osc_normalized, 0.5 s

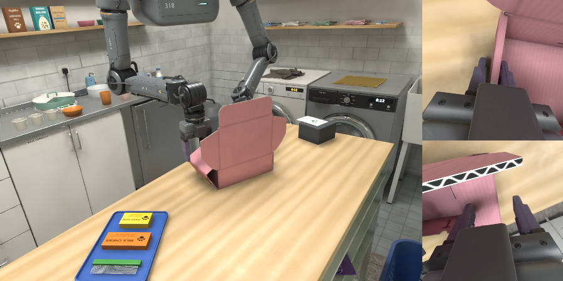R 353 -140 114, 0 0 -100, -2 -100 0, 68. L 371 123 27, 56 2 -83, -3 -100 -4, 24. Base. Camera 1169 -541 559, -80 45 -40, 51 86 -6

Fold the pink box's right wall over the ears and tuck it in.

[0.010, 0.206, -0.170, 0.162, -0.006, -0.007, -0.49, 0.000, 0.000, 0.000, 0.000, 0.000, 0.000, 0.50, 0.000, 0.000, 0.000]
